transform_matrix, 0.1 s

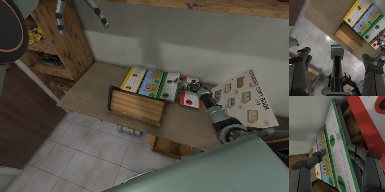R 658 -470 78, 79 13 -60, -52 -39 -76, 53, tips 0 -36 145, 12 35 147, -12 35 147. L 622 39 589, 0 0 -100, 0 -100 0, 126, tips 0 75 145, 12 -74 147, -12 -74 147. Base. Camera 126 -25 771, 58 -19 -79, -31 -95 0
right matrix: 0.330 -0.521 0.787 0.658 -0.913 -0.389 0.125 -0.470 0.241 -0.759 -0.604 0.078; gripper: 0.053; thumb: 0.000 -0.036 0.145; index: 0.012 0.035 0.147; middle: -0.012 0.035 0.147
left matrix: 1.000 0.002 -0.004 0.622 0.002 -1.000 0.003 0.039 -0.004 -0.003 -1.000 0.589; gripper: 0.126; thumb: 0.000 0.075 0.145; index: 0.012 -0.074 0.147; middle: -0.012 -0.074 0.147
base: 0.000 0.000 0.000

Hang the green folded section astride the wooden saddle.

right matrix: 0.319 -0.479 0.818 0.660 -0.930 -0.323 0.174 -0.467 0.180 -0.816 -0.549 0.098; index: 0.012 0.035 0.146; middle: -0.012 0.034 0.147
